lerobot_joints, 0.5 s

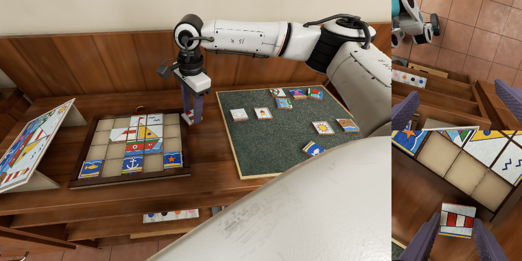R joints 89 44 -90 91 -91 90 -46, 505 -236 58, 0 -1 -100, 100 5 0, 55. L joints 168 77 -128 121 -56 115 -134, 280 359 283, 0 0 -100, 0 100 0, 128. Torso joints 360. Base. Head -30 50. Camera 137 -38 465, 56 -32 -77, -50 -87 0
{"right_j1.pos": 88.8, "right_j2.pos": 43.8, "right_j3.pos": -89.6, "right_j4.pos": 91.3, "right_j5.pos": -91.2, "right_j6.pos": 89.9, "right_j7.pos": -45.6, "right_grip.pos": 43, "left_j1.pos": 167.9, "left_j2.pos": 76.8, "left_j3.pos": -128.3, "left_j4.pos": 120.6, "left_j5.pos": -56.1, "left_j6.pos": 114.6, "left_j7.pos": -134.3, "left_grip.pos": 100, "t1.pos": 360.4, "forward.pos": 0.0, "left.pos": 0.0, "turn_left.pos": 0.0, "pan.pos": -29.9, "tilt.pos": 49.9}

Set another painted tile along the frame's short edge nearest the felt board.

{"right_j1.pos": 87.4, "right_j2.pos": 33.1, "right_j3.pos": -89.4, "right_j4.pos": 89.1, "right_j5.pos": -92.1, "right_j6.pos": 89.3, "right_j7.pos": -12.0, "right_grip.pos": 35, "left_j1.pos": 167.9, "left_j2.pos": 76.7, "left_j3.pos": -128.2, "left_j4.pos": 120.6, "left_j5.pos": -56.0, "left_j6.pos": 114.7, "left_j7.pos": -134.2, "left_grip.pos": 100, "t1.pos": 360.4, "forward.pos": 0.0, "left.pos": -0.1, "turn_left.pos": 0.0, "pan.pos": -29.7, "tilt.pos": 49.8}
